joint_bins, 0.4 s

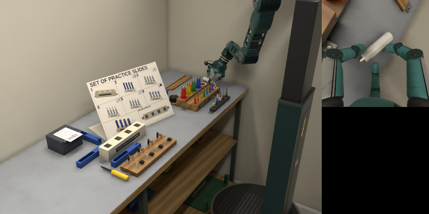R joints 47 19 70 35 -95 25, 468 -276 44, 51 -20 -84, 7 -96 27, 48, tips 0 -33 152, 28 16 152, -28 16 153. Torso joints 833. Base. Camera -463 1611 922, 51 -73 -46, -82 -57 -2

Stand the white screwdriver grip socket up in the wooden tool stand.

128 130 113 128 138 121 84 128 128 128 128 128 128 128 128 128 128 128 128 128
